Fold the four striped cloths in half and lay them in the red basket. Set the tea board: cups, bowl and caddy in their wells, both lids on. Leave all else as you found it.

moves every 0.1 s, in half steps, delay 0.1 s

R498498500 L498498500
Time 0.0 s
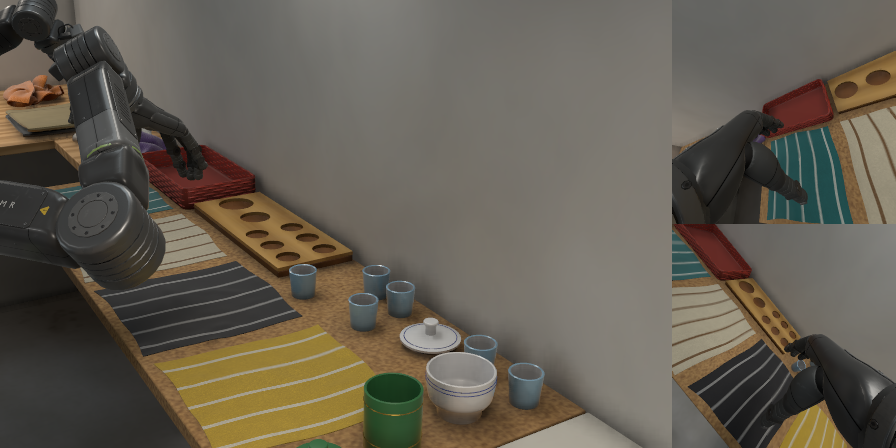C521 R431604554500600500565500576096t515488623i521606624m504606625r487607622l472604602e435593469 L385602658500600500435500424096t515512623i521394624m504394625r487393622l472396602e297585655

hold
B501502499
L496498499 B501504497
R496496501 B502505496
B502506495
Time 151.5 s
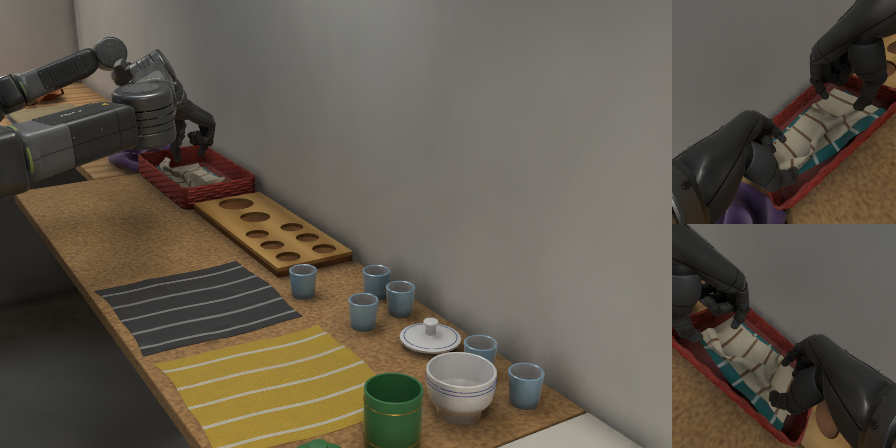C521 R423633688489599510573501569027t515518624i515576625m506543574r490540566l479539560e421588587 L405633715504599484404499474027t515482624i515424625m506456575r490460566l479461560e316604679

R513526507 L509526504
R511530505 L508528502
R512530503 L510528502
R510530502 L512530503
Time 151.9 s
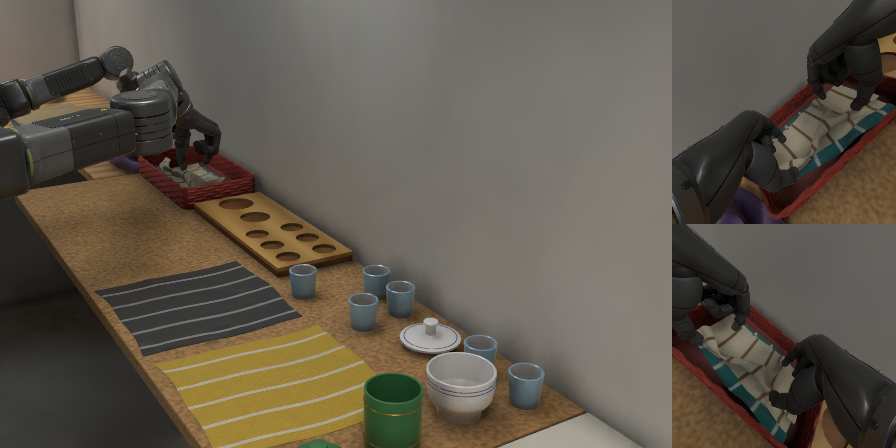C521 R426640690489599510573501569027t515518624i515576625m506543574r490540566l479539560e419591588 L408640717503599485403499474027t515482624i515424625m506456575r490460566l479461560e319606677

R508528500 L513528505
R506526499 L515526505
R504524499 L517522508
R502518500 L517518506
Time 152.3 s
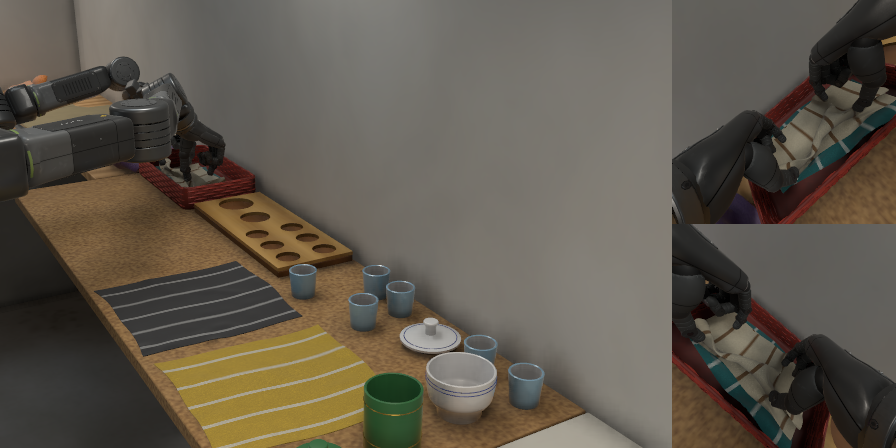C521 R427645691489599510573501569027t515518624i515576625m506543574r490540566l479539560e419594589 L410645718503599484403499474027t515482624i515424625m506456575r490460566l479461560e324606675

R500512498 L514512503
R501506496
R501500496
L498496498
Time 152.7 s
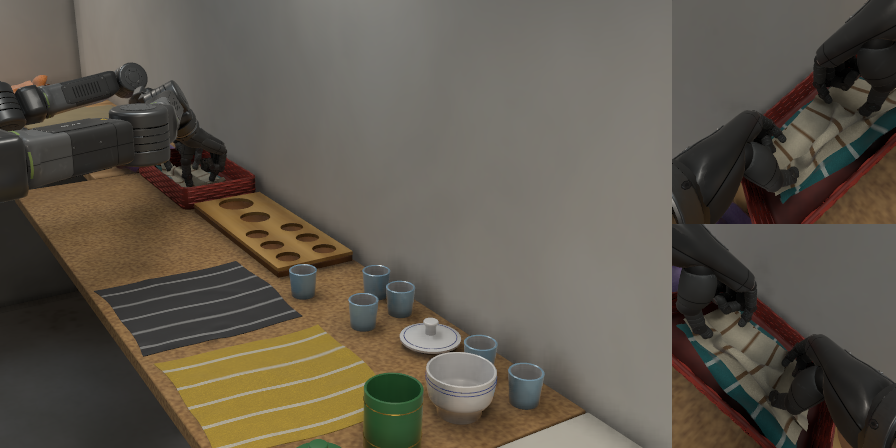C521 R427648691489599511573501569027t515518624i515576625m506543574r490540566l479539560e418595589 L413647719503599485403499474027t515482624i515424625m506456575r490460566l479461560e328605673

L498498498
Ri499500500
hold
hold
Ri500500501
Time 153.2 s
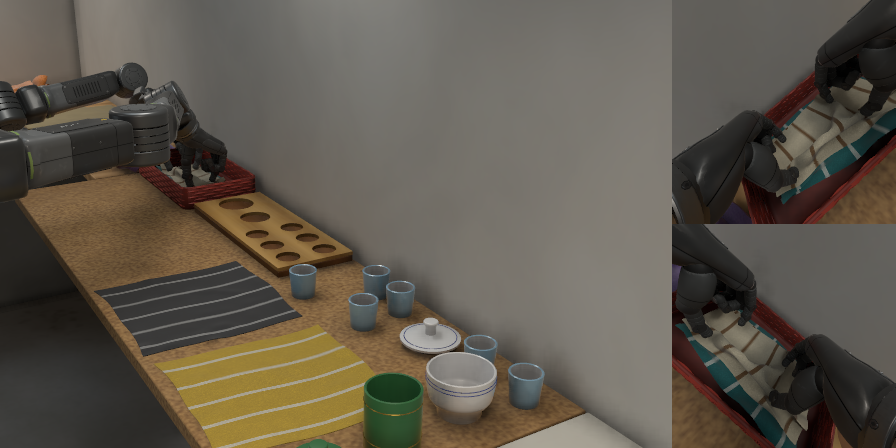C521 R428647691489599511573501569027t515518624i515576625m506543574r490540566l479539560e418595589 L413648720503599485403499474027t515482624i515424625m506456575r490460566l479461560e328604673

L497496493
hold
L497498495
hold
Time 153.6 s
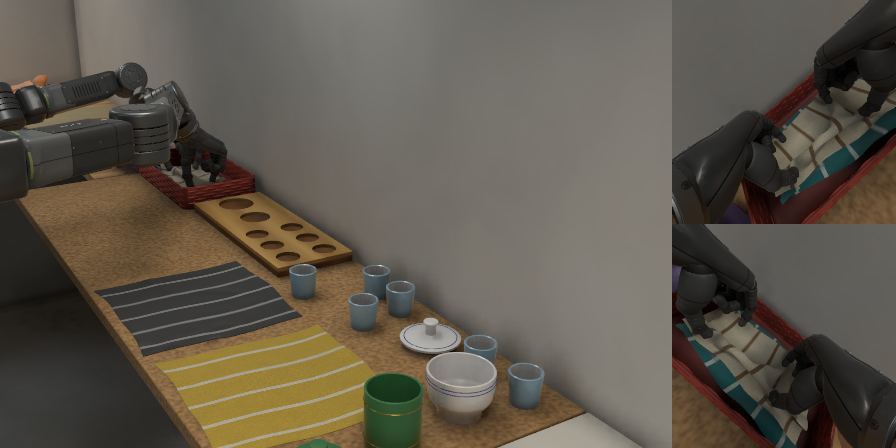C521 R427647691489599511573501569027t515518624i515576626m506543574r490540566l479539560e418595589 L413648719503599485403499474027t515482624i515424625m506456575r490460566l479461560e328605673

Ri500500499
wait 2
R498500498 L499500496
R498502498
R498504498 L497502493
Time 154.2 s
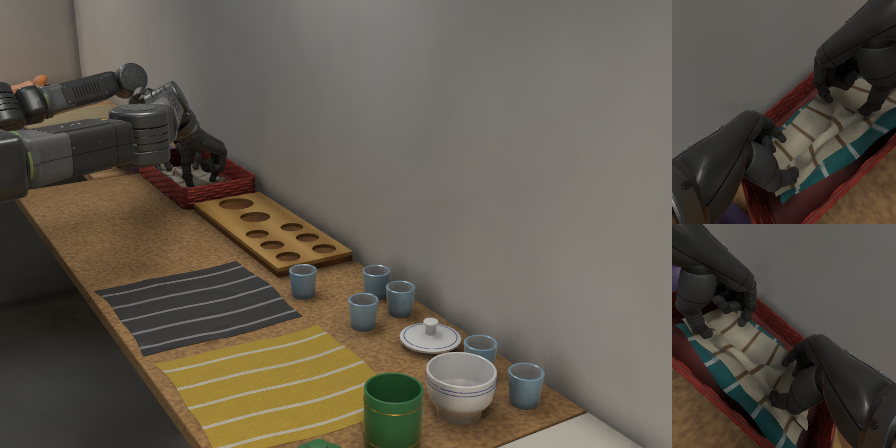C521 R427648691489599511573501569027t515518624i515576625m506543574r490540566l479539560e418595589 L413648719503599485403499474027t515482624i515424625m506456575r490460566l479461560e328605673

L497502493
R498502498 L497504495
R498502498 L499502496
R499504496 L499502496
